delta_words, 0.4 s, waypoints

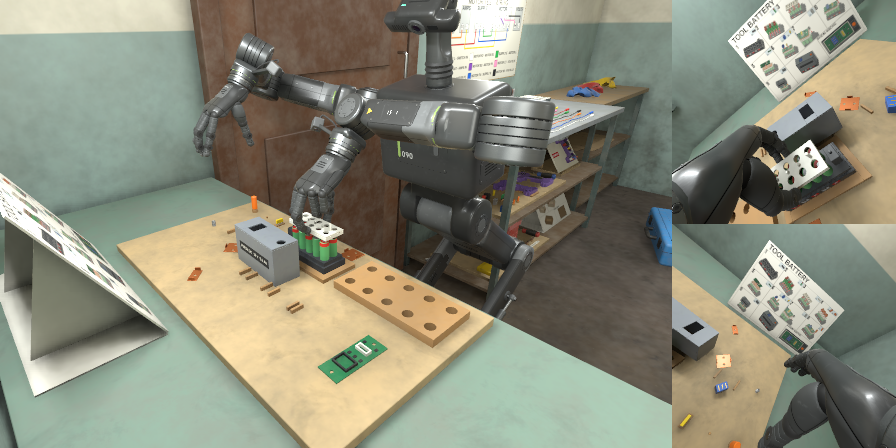R -253 257 960, 0 100 0, -74 0 -68, 96, tips 15 -12 123, 21 106 124, 4 106 125, -13 107 122, -28 104 102. L -46 359 756, 0 100 0, 74 0 68, 42, tips 15 -15 125, 23 -73 125, 6 -72 125, -10 -42 56, -22 -42 51. Base. Camera 468, 0 43 90, 100 1 0

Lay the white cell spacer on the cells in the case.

R right 0t500500500 L left 2 down 3 near 1 tipright 1 close 14t501485498i500507499m501507498r500500500l501501500 B500500500
